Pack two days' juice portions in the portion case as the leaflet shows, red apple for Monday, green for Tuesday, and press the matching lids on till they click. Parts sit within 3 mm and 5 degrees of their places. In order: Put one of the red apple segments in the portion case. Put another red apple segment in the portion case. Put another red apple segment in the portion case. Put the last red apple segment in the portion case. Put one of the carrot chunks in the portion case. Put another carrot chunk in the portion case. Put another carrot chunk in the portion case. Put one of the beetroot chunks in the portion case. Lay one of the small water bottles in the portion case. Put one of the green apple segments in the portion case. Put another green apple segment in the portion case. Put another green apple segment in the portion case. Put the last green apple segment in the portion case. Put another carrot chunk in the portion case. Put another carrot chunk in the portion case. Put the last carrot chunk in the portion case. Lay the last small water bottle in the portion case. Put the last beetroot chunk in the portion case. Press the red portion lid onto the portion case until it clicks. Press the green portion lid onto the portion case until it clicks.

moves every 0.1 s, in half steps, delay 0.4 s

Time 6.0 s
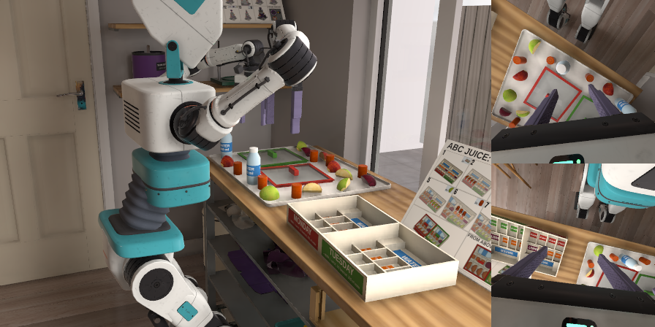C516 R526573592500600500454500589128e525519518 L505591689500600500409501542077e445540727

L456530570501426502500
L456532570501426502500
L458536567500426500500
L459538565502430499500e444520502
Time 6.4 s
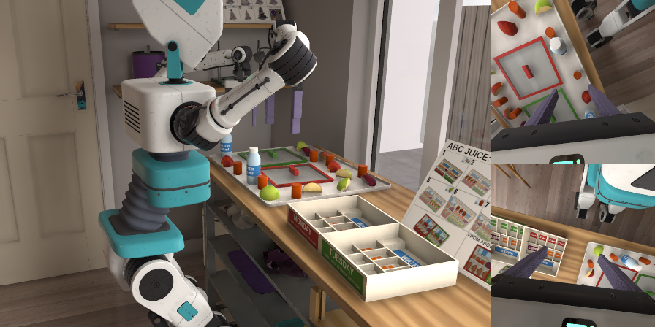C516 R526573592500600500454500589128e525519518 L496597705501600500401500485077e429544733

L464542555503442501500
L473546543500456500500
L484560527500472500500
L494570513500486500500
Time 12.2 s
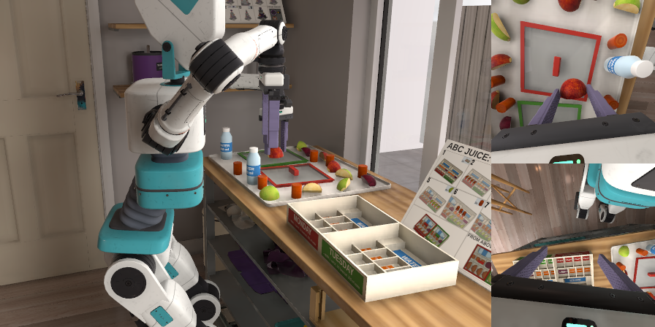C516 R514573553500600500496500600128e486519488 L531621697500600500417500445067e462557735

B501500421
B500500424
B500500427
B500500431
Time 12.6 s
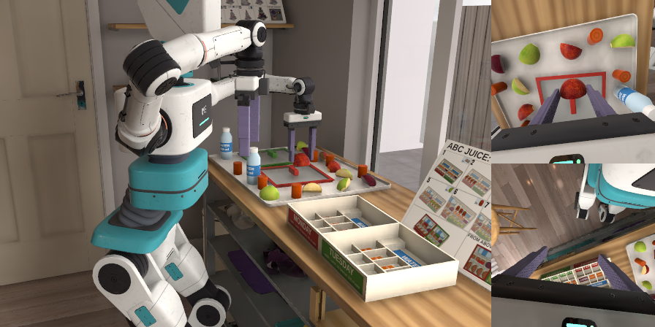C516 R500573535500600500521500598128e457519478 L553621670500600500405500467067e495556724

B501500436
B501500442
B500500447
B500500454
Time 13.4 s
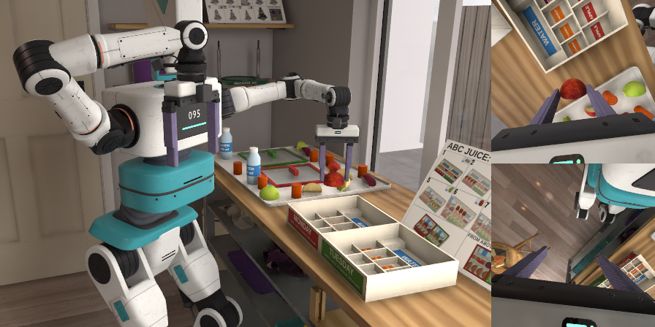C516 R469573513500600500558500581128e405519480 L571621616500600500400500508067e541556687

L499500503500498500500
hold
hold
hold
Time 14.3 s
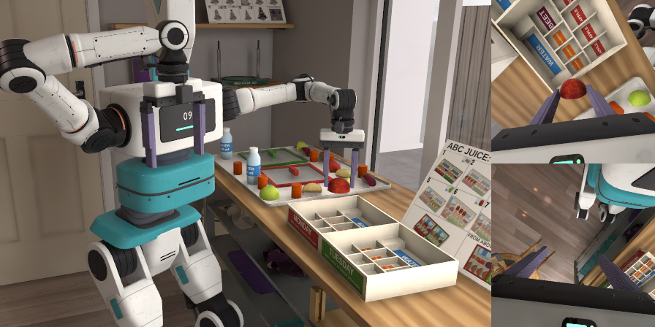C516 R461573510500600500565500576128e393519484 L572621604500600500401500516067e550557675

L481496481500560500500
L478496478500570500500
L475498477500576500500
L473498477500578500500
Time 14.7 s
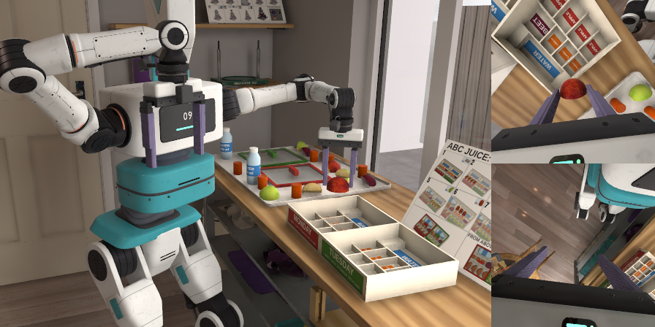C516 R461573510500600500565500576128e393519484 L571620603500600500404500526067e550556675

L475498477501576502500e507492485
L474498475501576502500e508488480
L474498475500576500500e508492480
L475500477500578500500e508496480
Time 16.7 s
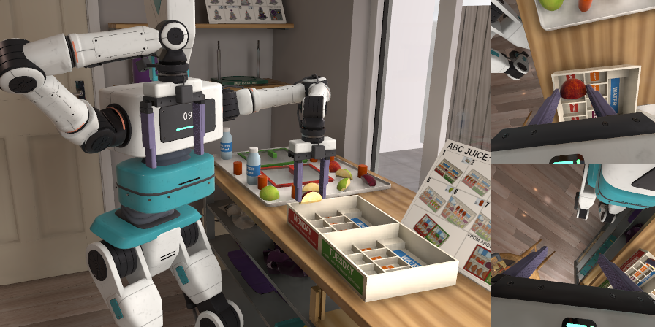C516 R461573510500600500565500576128e393519484 L547623581500600500594500535067e558555655

L498526505e499504504
L498542505e500506506
L498550501
L499550498
L497542499
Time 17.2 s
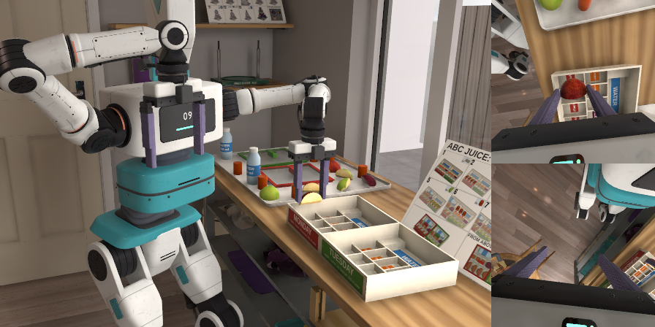C516 R461573510500600500565500576128e393519484 L547624581500600500594500534067e558555655

L498526501
L500514500
hold
L500502500
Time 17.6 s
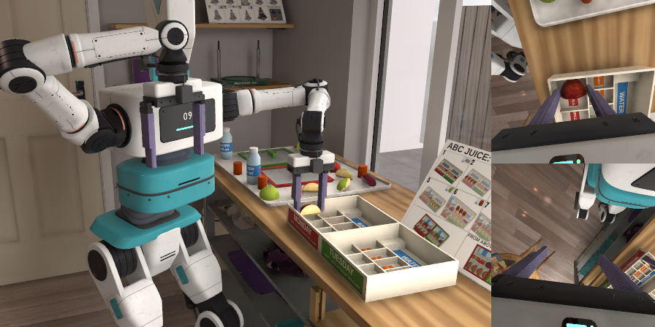C516 R461573510500600500566500576128e392519484 L547635581500600500594500534067e558558655

hold
hold
L500500500500500500510
L500500500500500500503
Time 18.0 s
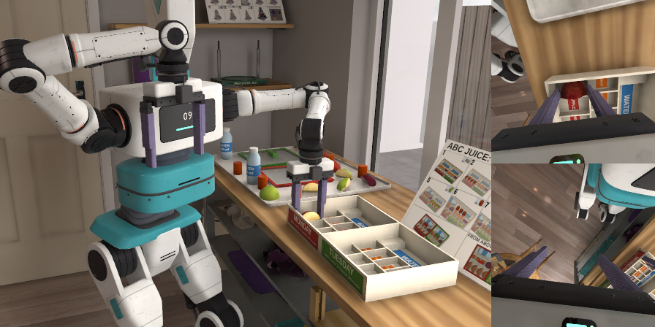C516 R461573510500600500566500576128e393519484 L546639581500600500594500534067e559560654

L500496500
L500490500
L500490500
hold
L500498500
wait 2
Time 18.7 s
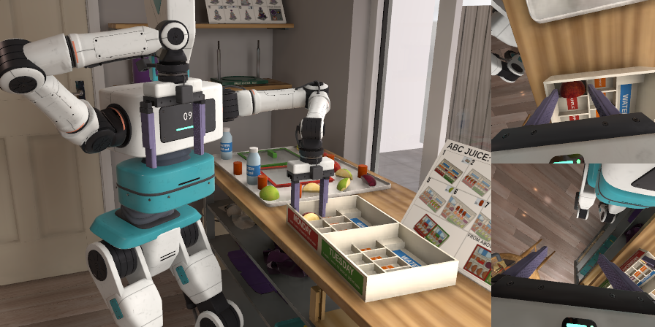C516 R461573510500600500565500576128e393519484 L547638581501600500594499535076e558559655

hold
hold
L500500500500500500488
hold
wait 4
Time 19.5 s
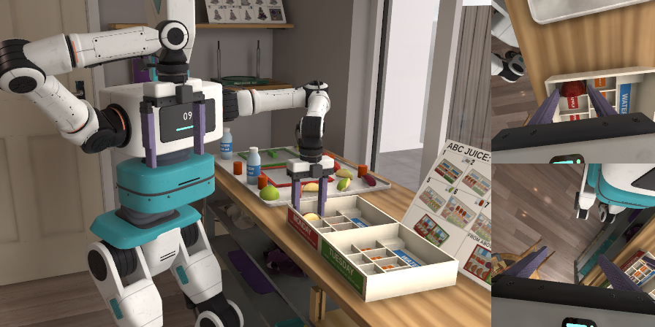C516 R461573510500600500565500576128e393519484 L546637581500600500594500534070e558559655

hold
L497500499
L493500498
L490500497
L492500496
L495500498
L498494501
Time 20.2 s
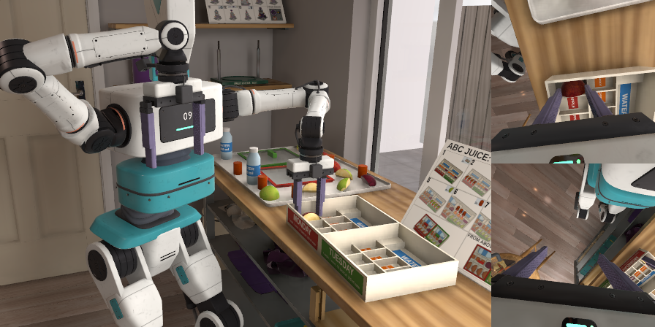C516 R461573510500600500565500576128e393519484 L546637581500600500594500534058e558559655

L500484500
L500464500
L500444500
L500446506500496500500
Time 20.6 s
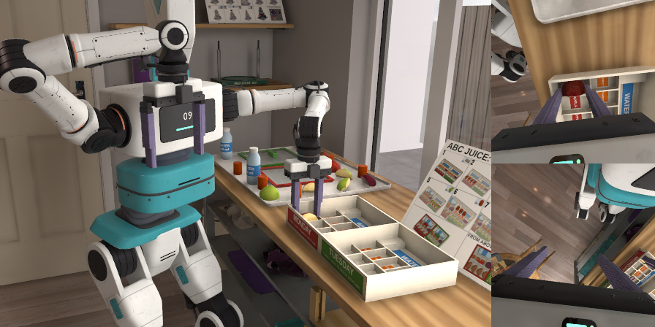C516 R461573510500600500565500576128e393519484 L545637581500600500594500534058e559559654

L503466514500488500500
L509482533500474500500
L513486557501454502500
L516488579501438502500
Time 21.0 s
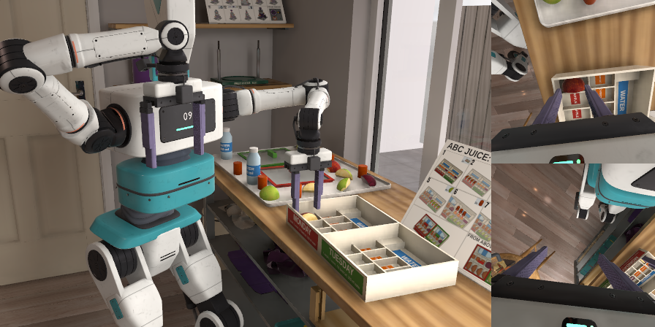C516 R461573510500600500565500576128e393519484 L545631581500600500594500534058e558556654

L520490590500426500500
L522490596500422500500
L523490598500422500500
L523492598502422499500
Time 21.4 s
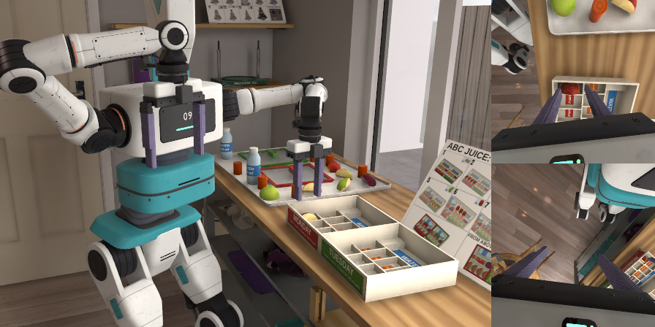C516 R461573510500600500565500576128e393519484 L546624588500600500585500553058e556556663

L522494596503422501500
L522494596503422501500
L523496598502420499500e430530554
L523496598502420499500e430534549
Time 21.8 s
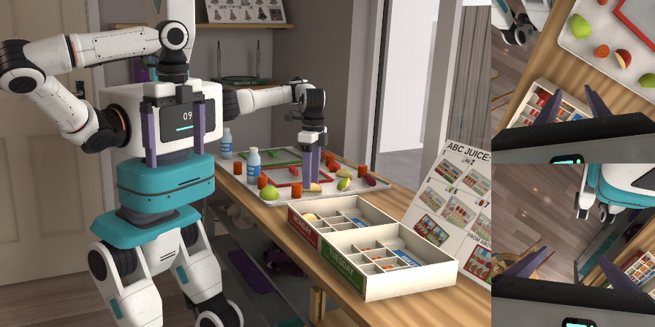C516 R461573510500600500565500576128e392519484 L551621609500600499541501591058e544561684

L522496596500422500500e433532540
L520498597500422500500e435516533
L520500597502422499500e438492530
L522500596503422501500e440472529
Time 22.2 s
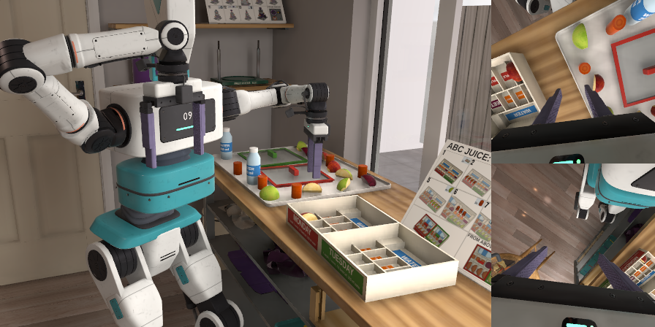C516 R461573510500600500565500576128e392519484 L556620631500600500481500598058e529567699

L522500596502422499500e445468523
L523498598502422499500e453476516
L523500598502422499500
L522502596502422499500
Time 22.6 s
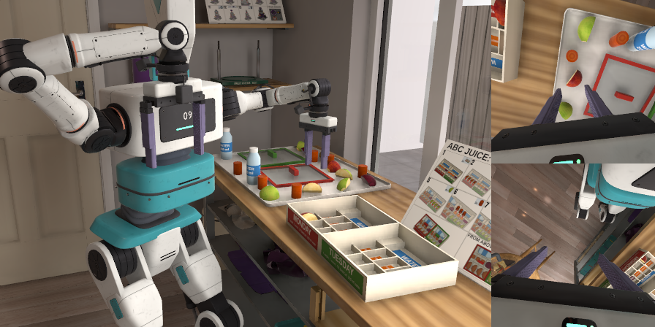C516 R461573510500600500566500576128e392519483 L561619652500600499428501569058e514570708

L522502596502422499500
L522502596499422498500e484498503
L522504596499422498500e490504501
L522506596502422499500e500502500
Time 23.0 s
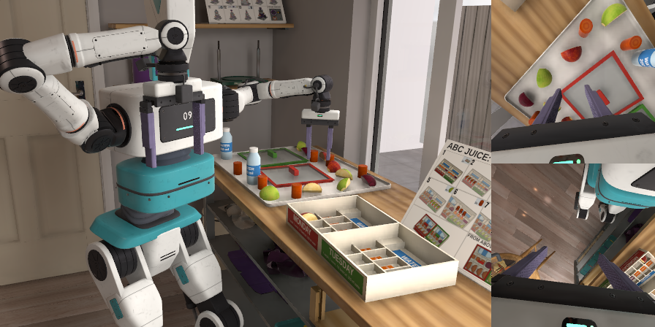C516 R461573510500600500565500576128e392519484 L566619674500600500401500515058e503565712

L522506596502422499500e510498499
L522506596502424499500e514498497
L522508596502422499500e520498495
L522510596502422499500e530498494
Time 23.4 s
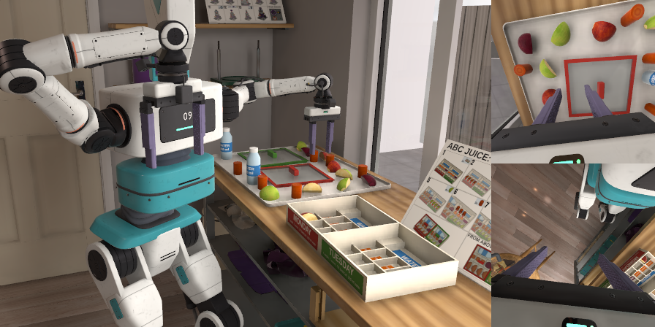C516 R461573510500600500566500576128e392519484 L571620695500600499410499455058e499565713

L522510596502422499500e537496490
L524514593504424499500e546496486
L522520588504430499500e553498482
L518524572502442499500e552502480
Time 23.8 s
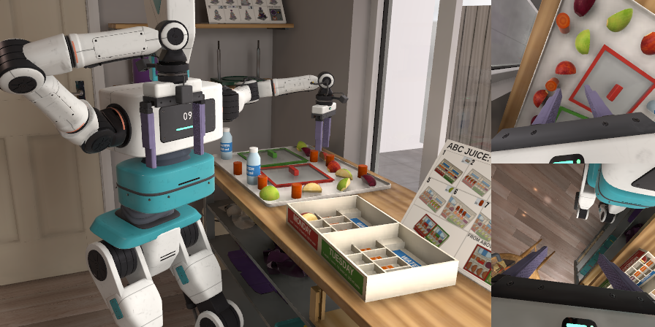C516 R461573510500600500565500576128e392519484 L576621717500600499452499412058e502564712

L514526548502460499500
L509522526504480499500
L506514511502494499500
L503506501
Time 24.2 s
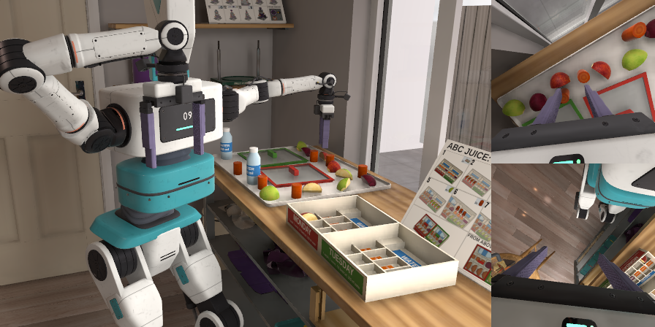C516 R461573510500600500566500576128e392519484 L581625738500600499509499400058e512564709

hold
L502500499502500499500
hold
hold
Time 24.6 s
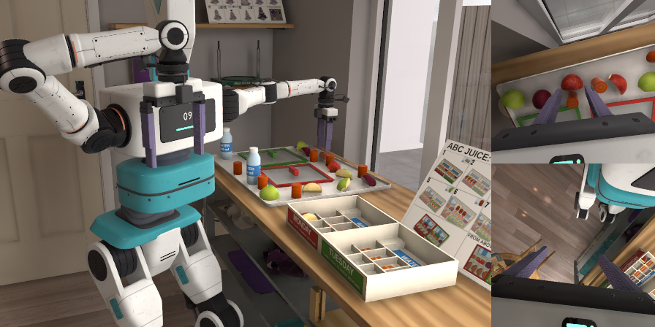C516 R461573510500600500565500576128e392519484 L583629745500600500528500404058e519564705

L501504502500504500519
L501508504500508500500
L502512506500508500500
L501514504501508502500
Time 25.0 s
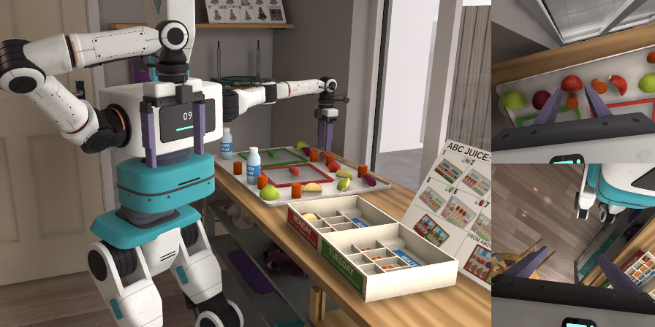C516 R461573510500600500565500576128e393519484 L583629745500600500529500404058e519564706

L501522502
L500532500
L500534500
L500528500
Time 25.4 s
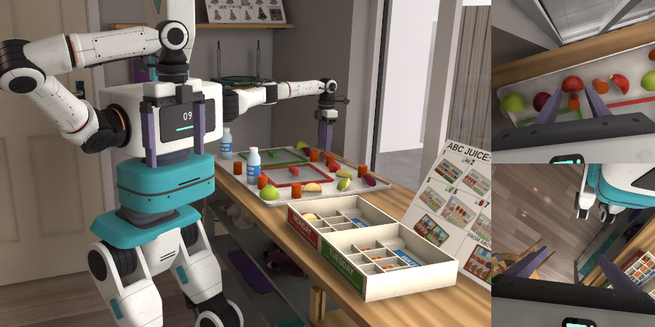C516 R461573510500600500565500576128e393519484 L583631746500600500525500403058e520565705

L501518502
L500510500
hold
hold
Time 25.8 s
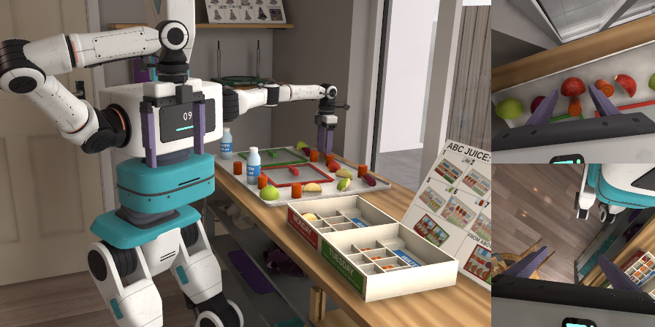C516 R461573510500600500565500576128e393519484 L583637746499600501522501403077e521566705

hold
L501500502500500500487
hold
hold
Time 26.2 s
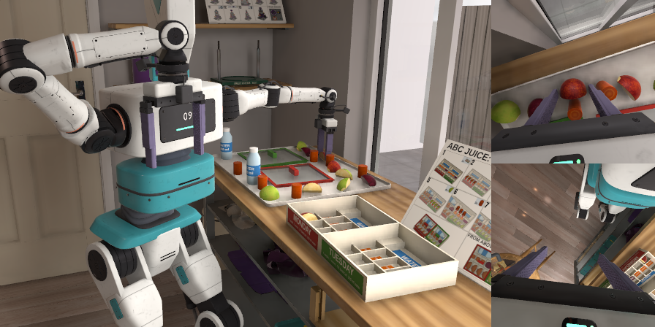C516 R461573510500600500566500576128e393519484 L583640746499600501522501403077e521567704

hold
hold
hold
hold
hold
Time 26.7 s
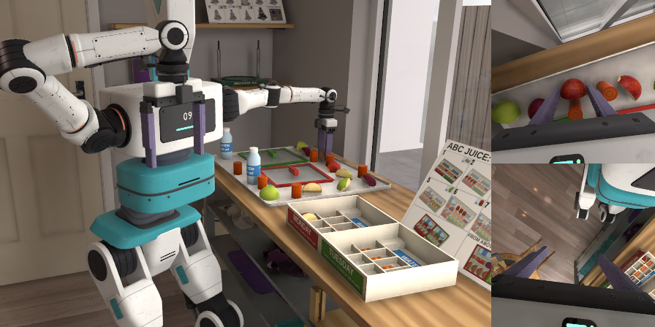C516 R461573510500600500566500576128e393519484 L583640746499600501523501403069e521567704

L500492500
L499478498
L497452497500502500500
L497430492500506500500
L496422476498518501500e480486509
L491426456498532501500e465492514
